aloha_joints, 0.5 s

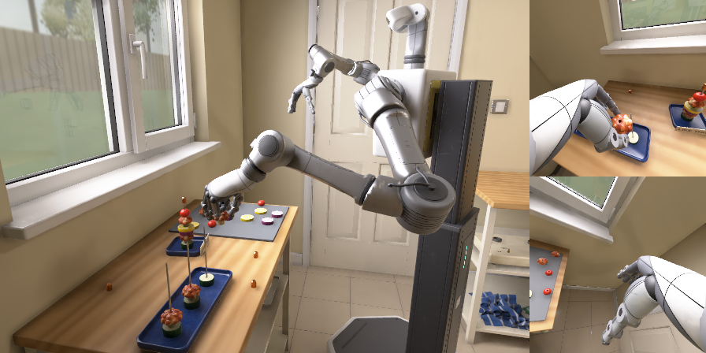R joints 91 50 -58 111 -111 96 -104, 559 -59 430, 0 0 -100, 100 0 0, 104, tips 9 -10 133, 25 112 135, 7 113 135, -11 113 131. L joints -44 38 46 132 41 -68 66, 253 678 220, 39 -16 -91, -38 -93 0, 26, tips 13 -19 134, 16 -74 136, 7 -48 68, -11 -46 60. Torso joints 787. Base. Camera -397 1192 536, 67 -70 -26, -73 -69 -1
[-0.776, 0.667, 0.808, 2.307, 0.724, -1.184, 1.157, 0.25, 0.013, -0.019, 0.134, 0.016, -0.074, 0.136, 0.007, -0.048, 0.068, -0.011, -0.046, 0.060, 1.585, 0.878, -1.015, 1.935, -1.935, 1.669, -1.810, 1.00, 0.009, -0.010, 0.133, 0.025, 0.112, 0.135, 0.007, 0.113, 0.135, -0.011, 0.113, 0.131, 0.787, 0.000, 0.000, 0.000]

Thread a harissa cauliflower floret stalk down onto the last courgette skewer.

[-0.678, 0.741, 0.752, 2.219, 0.695, -1.202, 1.183, 0.10, 0.013, -0.030, 0.132, 0.017, -0.063, 0.133, 0.007, -0.049, 0.067, -0.011, -0.046, 0.060, 1.585, 0.879, -1.014, 1.936, -1.934, 1.669, -1.809, 1.00, 0.009, -0.010, 0.133, 0.025, 0.112, 0.135, 0.007, 0.113, 0.135, -0.011, 0.113, 0.131, 0.787, 0.000, 0.000, 0.000]
